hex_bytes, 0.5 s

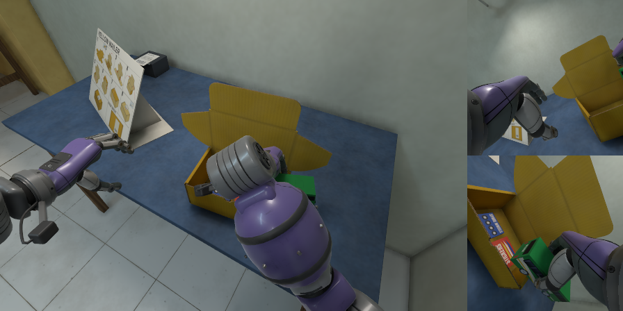R 88 424 290, 42 91 -5, 11 0 99, 42, tips 16 17 124, 21 73 125, 4 74 125, -12 73 122. L -237 374 304, 30 83 47, -22 53 -82, 62, tips 15 -8 125, 21 -85 125, 4 -85 126, -12 -86 122. Base. Head 0 48. Camera 591, 0 74 67, 100 0 0

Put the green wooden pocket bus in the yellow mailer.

C4DA40660954806AF3B7C7E88018008008008008027F27FE8008008008008008008008008005B6800800800800800800800800800800800800800800800800800
